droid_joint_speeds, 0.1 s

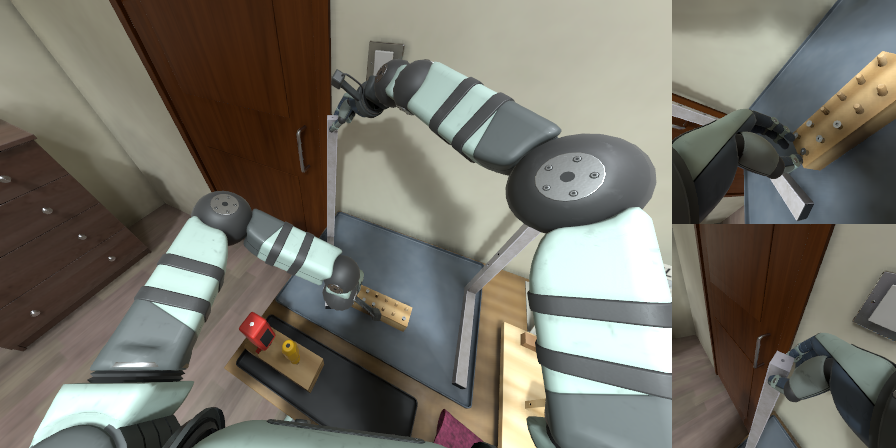R joints 129 -1 47 51 18 -29 6, 678 69 452, 6 59 -80, 99 6 11, 7, tips 12 29 103, 12 61 104, 5 38 53, -8 36 47. L joints 98 6 65 114 65 39 1, 429 -17 85, 1 0 -100, -97 25 -1, 18, tips 12 -24 104, 20 -55 105, 5 -54 105, -9 -34 55. Torso joints 708. Base. Head 6 48. Camera 133 8 700, 67 6 -74, 10 -100 0

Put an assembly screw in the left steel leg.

[0.00, 0.00, 0.00, -0.01, 0.00, 0.00, 0.00, 1.00, 0.000, 0.000, 0.000, 0.000, 0.000, 0.000, 0.000, 0.000, 0.000, 0.000, 0.000, 0.000, -0.01, 0.00, -0.01, 0.01, 0.00, 0.01, 0.00, 0.78, 0.000, 0.000, 0.000, 0.000, 0.000, 0.000, 0.000, 0.000, 0.000, 0.000, 0.000, 0.000, 0.000, 0.000, 0.000, 0.00, 0.00, 0.00]
